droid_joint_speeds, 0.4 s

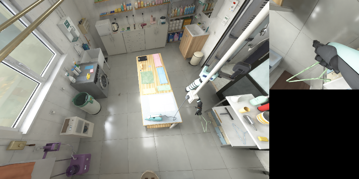R joints 0 -21 90 36 -30 -162, 293 -194 580, 67 -73 -14, -10 11 -99, 0, tips 54 100 78, 22 53 78, 5 52 81, -12 52 76, -29 49 72. Torso joints 186. Base. Camera -141 -1134 2382, -42 33 -84, 77 62 -14

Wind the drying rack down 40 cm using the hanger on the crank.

[0.00, 0.00, 0.00, 0.00, 0.00, 0.00, 1.00, 0.000, 0.000, 0.000, 0.000, 0.000, 0.000, 0.000, 0.000, 0.000, 0.000, 0.000, 0.000, 0.000, 0.000, 0.000, 0.089, 0.000, 0.000, 0.000]
